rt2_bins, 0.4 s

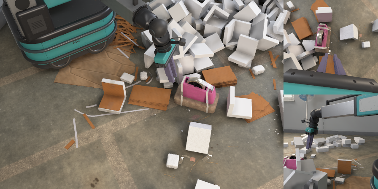R 266 -771 210, 14 -19 -97, -80 -59 0, 23. Camera -259 -1558 1257, 27 57 -78, 87 -49 -6

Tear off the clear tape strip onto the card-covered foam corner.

0 66 167 119 139 137 128 255
